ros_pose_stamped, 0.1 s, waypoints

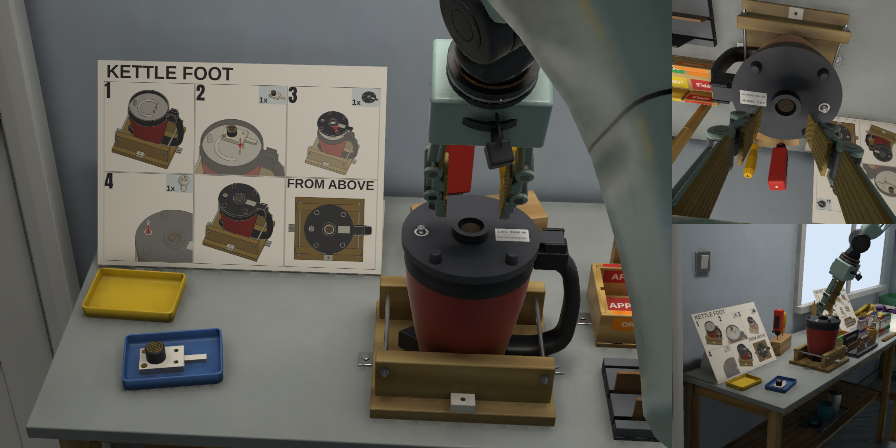R 898 232 275, 41 0 -91, 0 100 0, 62. Camera -153 308 1007, 80 7 -59, 7 -100 -1
pose: {position: {x: 0.8981, y: 0.2316, z: 0.2752}, orientation: {x: 0.001, y: 0.978, z: 0.001, w: 0.209}}
gripper: {position: 0.0624}

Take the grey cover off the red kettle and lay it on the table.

pose: {position: {x: 0.8973, y: 0.2319, z: 0.2484}, orientation: {x: -0.005, y: 0.978, z: 0.005, w: 0.210}}
